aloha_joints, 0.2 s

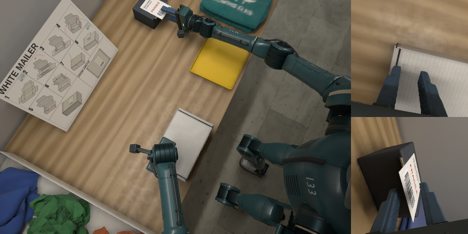R joints 58 29 -46 34 -8 -3 -29, 789 -411 878, 98 -8 -19, 19 -2 98, 30. L joints 113 32 -118 94 101 -69 56, 521 155 936, 16 -1 -99, -1 -100 0, 26. Torso joints 343. Base. Camera 424 206 1824, 12 -22 -97, -89 -45 -1
[1.979, 0.566, -2.066, 1.644, 1.771, -1.199, 0.982, 0.24, 1.004, 0.502, -0.809, 0.594, -0.131, -0.044, -0.506, 0.27, 0.343, 0.000, 0.000, 0.000]

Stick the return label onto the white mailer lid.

[1.979, 0.566, -2.066, 1.645, 1.771, -1.199, 0.982, 0.24, 1.006, 0.506, -0.817, 0.602, -0.125, -0.050, -0.502, 0.00, 0.343, 0.000, 0.000, 0.000]
